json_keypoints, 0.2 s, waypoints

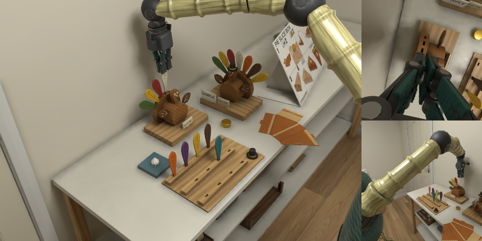R 932 -357 254, -2 -11 -99, -98 19 0, 4. Base. Camera 201 707 966, 43 -68 -60, -86 -51 -4
{"arm": {"points": [935.4, -343.5, 373.3, 944.3, -359.1, 254.0, 920.6, -354.5, 254.1]}, "base": [0.0, 0.0, 0.000]}

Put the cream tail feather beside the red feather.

{"arm": {"points": [935.0, -343.7, 369.8, 942.0, -359.0, 250.5, 922.4, -355.2, 250.6]}, "base": [0.1, 0.0, 0.000]}
